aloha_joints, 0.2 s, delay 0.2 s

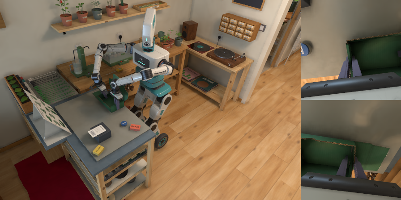R joints 102 19 -126 76 -57 74 45, 471 -139 32, -27 0 -96, -3 -100 1, 22. L joints 107 11 -127 87 -69 62 63, 479 70 39, 0 4 -100, -3 -100 -4, 10. Torso joints 337. Base. Camera 1265 1284 1307, -54 -55 -63, -74 67 5
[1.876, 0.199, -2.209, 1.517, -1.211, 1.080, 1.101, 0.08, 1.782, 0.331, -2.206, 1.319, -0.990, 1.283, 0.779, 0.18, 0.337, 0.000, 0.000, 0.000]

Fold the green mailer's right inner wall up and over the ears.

[1.872, 0.172, -2.219, 1.501, -1.215, 1.096, 1.114, 0.05, 1.888, 0.455, -2.200, 1.669, -1.295, 1.076, 1.077, 0.15, 0.338, 0.000, 0.000, 0.000]
